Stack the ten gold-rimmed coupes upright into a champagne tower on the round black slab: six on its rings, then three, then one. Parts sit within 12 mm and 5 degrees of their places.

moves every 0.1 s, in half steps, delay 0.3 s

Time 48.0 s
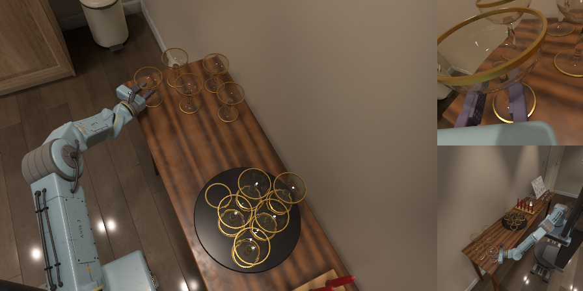C561 R458730430558512581581500442028e420669328

R500498500500500500472
R500500500
hold
hold
hold
R500500500
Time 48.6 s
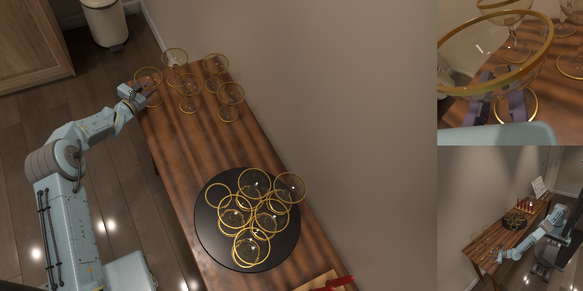C561 R458730431558513581581500442016e421670328

hold
hold
R501492498
R503484492500502500500
R512480472502506501500
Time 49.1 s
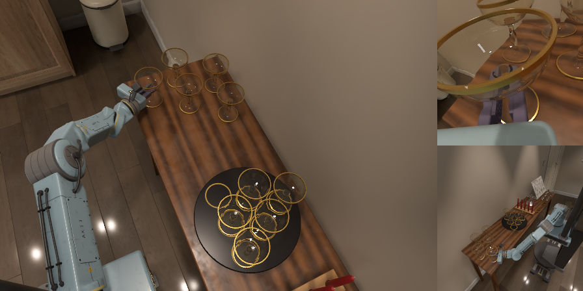C561 R458730431558512581581500442009e421670328

R524480449500512500500e489456488
R540478427500518500500e489446483
R550478409500522500500e486444480
R555482401501524498500e488448479
R560486400501526498500e491458482
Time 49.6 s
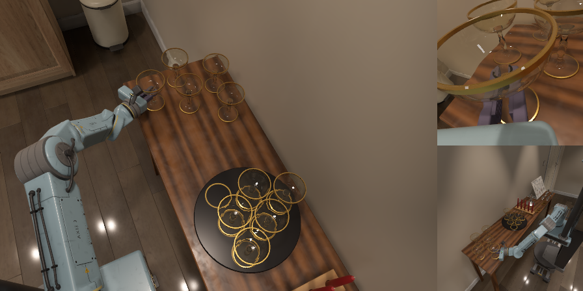C561 R462726423563513577578500437009e419664326

R565490402500526500500
R565490402500526500500
R567492403500526500500
R567496404500524500500
R571496404500524500500
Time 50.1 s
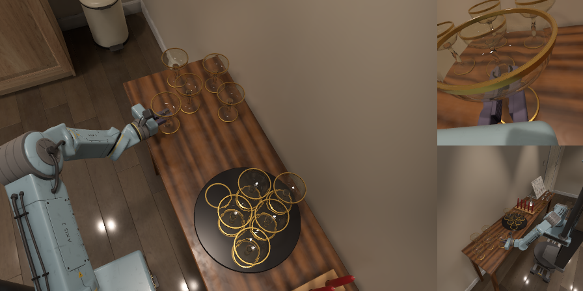C561 R478722396578512562562500422009e417651321

R571498404500526500500
R571498404500526500500
R569500403498524499500
R567502404500524500500
R565506404500522500500
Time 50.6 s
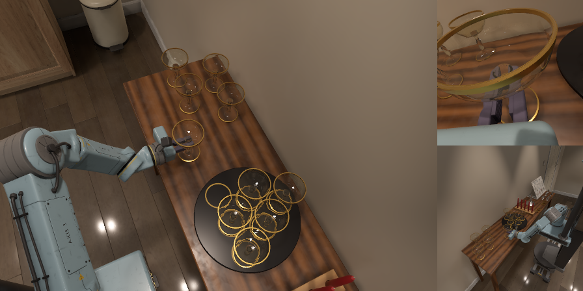C561 R496721370590512543543500410009e420644320

R560508411500518500500
R553510421501514498500
R537510443500510500500
R520508467500506500500
R510504484
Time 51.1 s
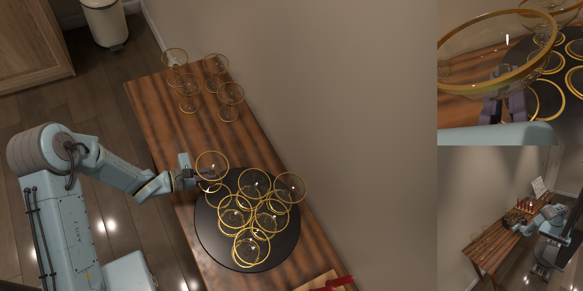C561 R513722345596512525525500403009e428642322

hold
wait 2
R500502500
R500506500
R500510500
R500512500
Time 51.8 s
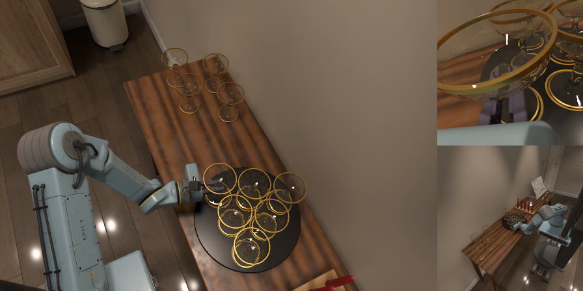C561 R517723338597512521522500402009e431644324

R500510500
R500508500
R500506500
hold
hold
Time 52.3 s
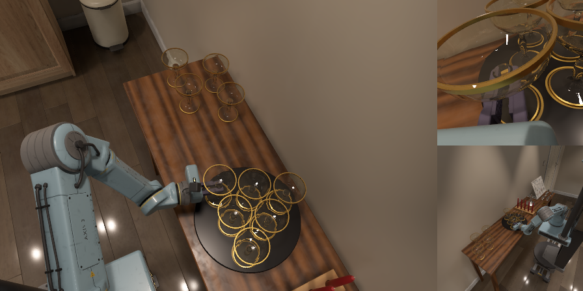C561 R517726338597512522522500402009e431646325

R500500500
hold
hold
hold
R500500500500500500510
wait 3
R501500498500500500509
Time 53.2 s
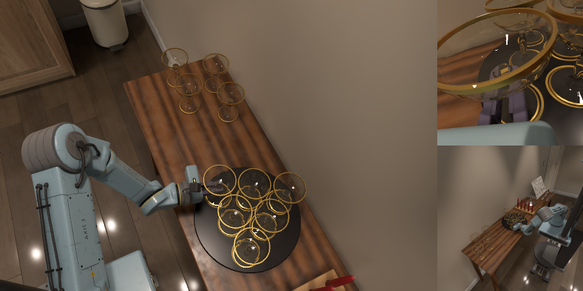C561 R517726338597512521522500402010e431647325

R502502494
R496504492
R486502493
R476500496
R472502501
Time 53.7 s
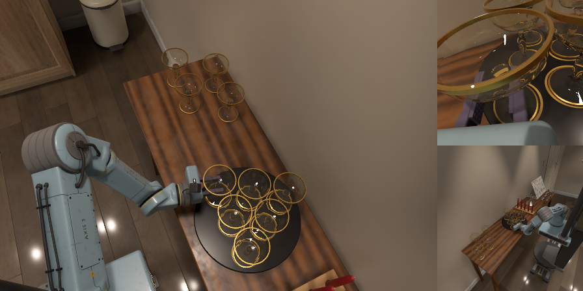C561 R517727338597512521522500402028e431647325

R470504515500496500500
R466506539500490500500
R460508562500486500500
R453510581500480500500
R451508595500476500500
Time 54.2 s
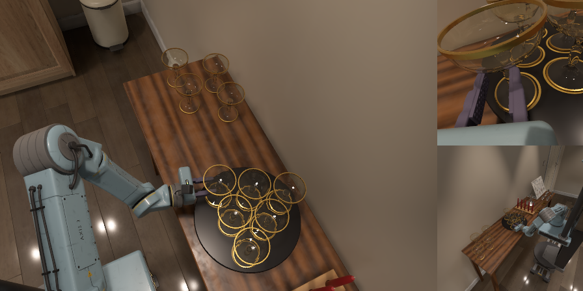C561 R511727338597512523523500403028e427647324

R454506598500474500500
R455502601500472500500
R455500601500472500500
R456500603500472500500
R458498604500472500500
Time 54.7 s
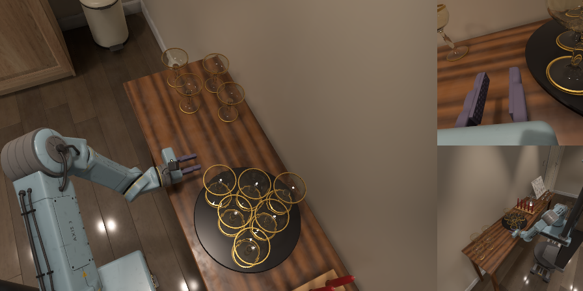C561 R499730360591512540541500409028e421650323

R459496602500474500500
R459498600500474500500
R462500599500476500500
R466500592500480500500
R475502574500484500500
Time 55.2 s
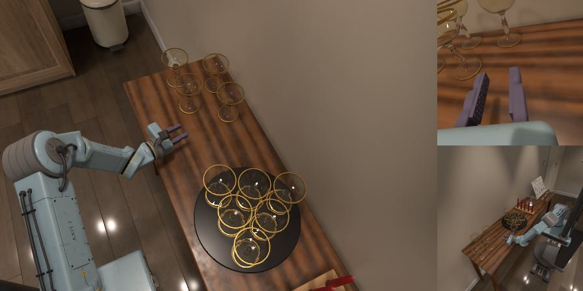C561 R487729388578512562562500422028e420653324

R485502550500490500500
R494502530500494500500
R500502513
hold
hold
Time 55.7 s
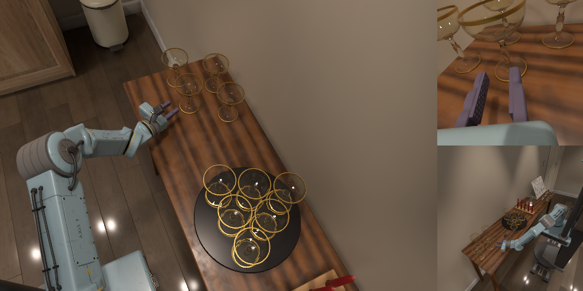C561 R479730410567512573574500433028e423659327

R525500519
R552500541
R560502554
R548500552
R531500538
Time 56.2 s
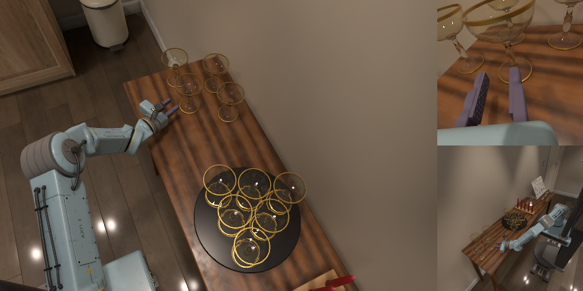C561 R481730413566512574575500433028e425661328

R516500522
R502500511
hold
hold
R500500500500500500472
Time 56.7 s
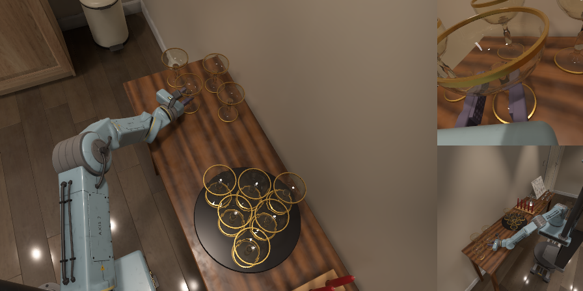C561 R492730425566512574574500433028e436667332

hold
R500500500
hold
hold
hold
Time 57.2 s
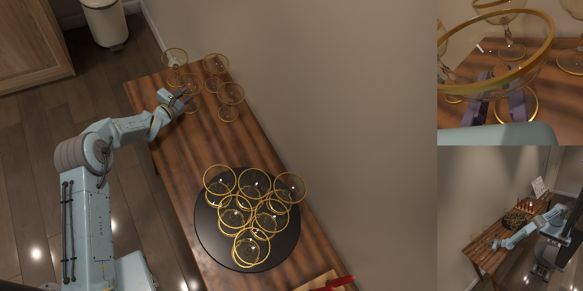C561 R492730425566512574575500433018e436668332

hold
hold
R501492498
R504484493
R515472475502504501500
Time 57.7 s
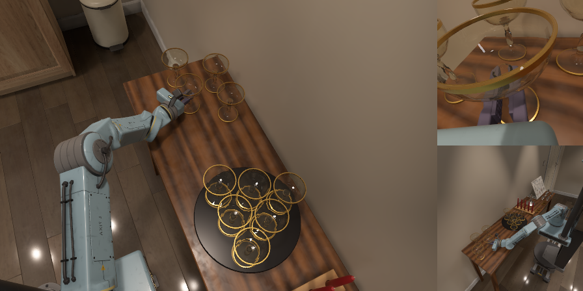C561 R492730425566512574575500433009e436668332

R528466455502510501500
R542458434500514500500
R553452421500518500500
R557448414500520500500
R558448412500522500500
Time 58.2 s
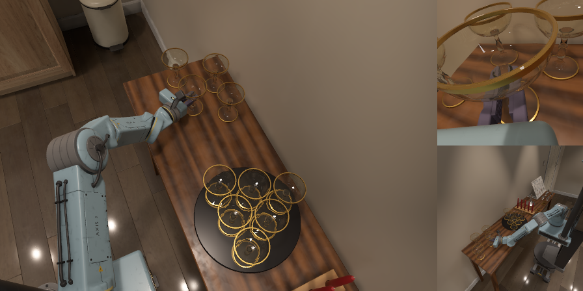C561 R496724418569512571572500430009e436661331

R560448413500522500500
R559448414500524500500
R560446413500524500500
R560446413500526500500
R560450413500528500500
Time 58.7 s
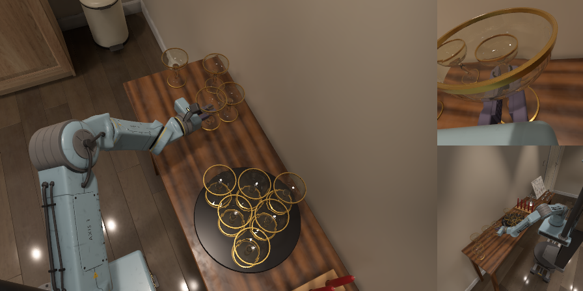C561 R511710395581512557557500418009e436643325

R558452410500528500500
R560454406500530500500
R563458403500532500500
R561470402498530499500
R560478400500528500500
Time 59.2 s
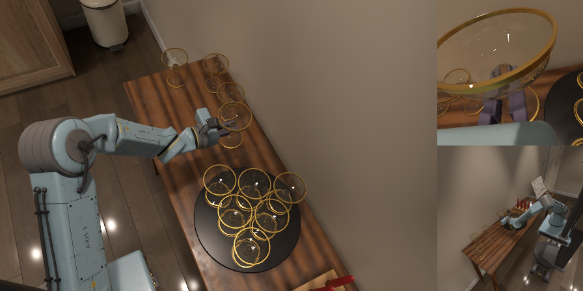C561 R527696371593512536536500407009e440629318

R558490397500528500500e523488493
R557500401500524500500
R553508408500518500500
R549512419500514500500
R535512442500510500500
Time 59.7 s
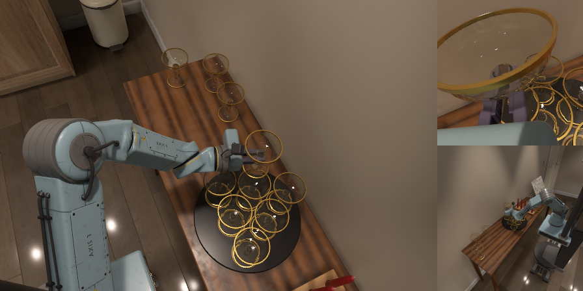C561 R543691343599512510510500400009e446621313

R520508467
R509504486
hold
R500500500
hold
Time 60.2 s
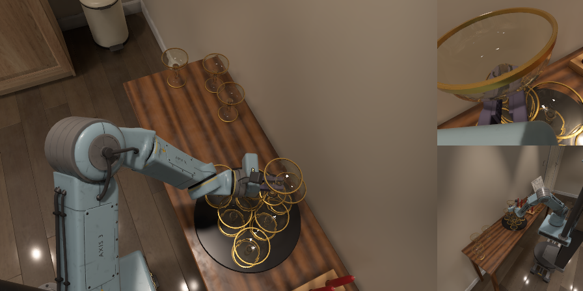C561 R552693327599513501501500400009e454621314

hold
R500504500
R499508502
R499512502
R500510500
R500508500
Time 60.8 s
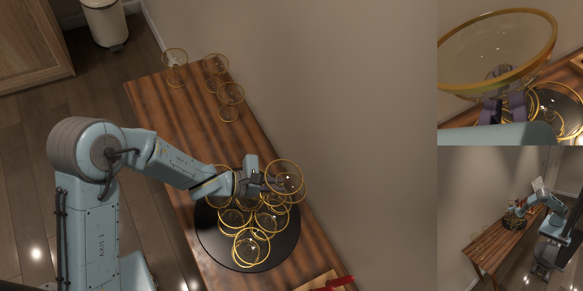C561 R553694327599513501501500400009e455621314

R500508500
hold
hold
R500502500500500500510
hold
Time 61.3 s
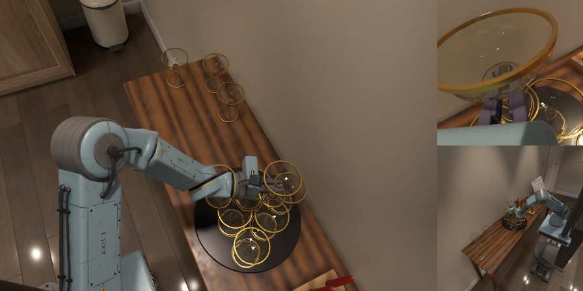C561 R553696327599512501501500400009e455623316

hold
hold
R500500500500500500509
R499502496
R496502492
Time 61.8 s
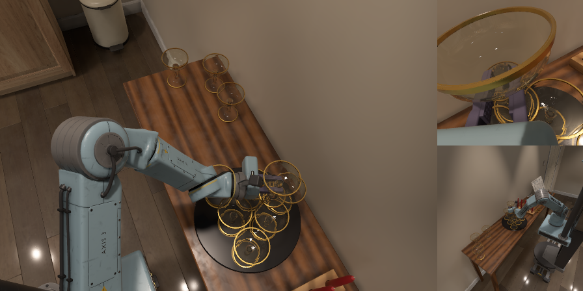C561 R553696327599512501501500400019e455624316

R487500494
R472498501
R455498514
R441498531
R438500559500496500500
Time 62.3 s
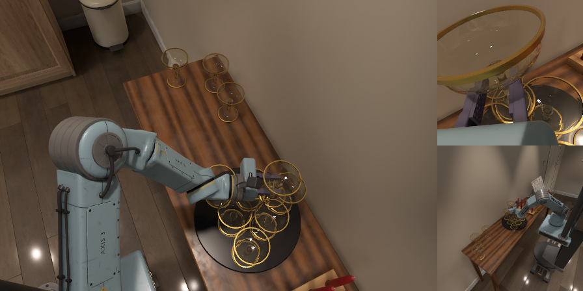C561 R551696326599512501501500400028e454624316

R439502585500494500500
R447506600500490500500
R452514602500486500500
R457522606500482500500
R460532605500480500500
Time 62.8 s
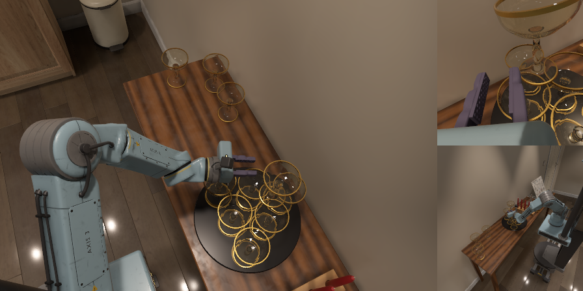C561 R535697341599512504504500400028e444624315

R463542602500476500500
R464550598500472500500
R465556596500470500500
R466562594500468500500
R464566591500468500500
